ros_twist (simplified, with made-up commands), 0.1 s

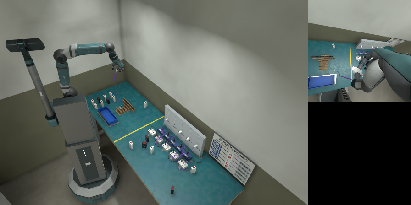R 59 -402 642, 22 32 -92, -33 -87 -38, 7, tips 18 29 107, 20 55 109, 6 46 62. Base. Camera -1504 -221 1617, 73 -24 -65, -30 -95 1

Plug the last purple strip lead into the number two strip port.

twist: {linear: {x: 0.000, y: 0.000, z: 0.000}, angular: {x: 0.00, y: 0.00, z: 0.00}}
gripper: {position: 0.000}
thumb: {thumb_x: 0.000, thumb_y: 0.000, thumb_z: 0.000}
index: {index_x: 0.000, index_y: 0.000, index_z: 0.000}
middle: {middle_x: 0.000, middle_y: 0.000, middle_z: 0.000}
cmd_vel: {linear: {x: 0.070, y: -0.002}, angular: {z: -0.60}}
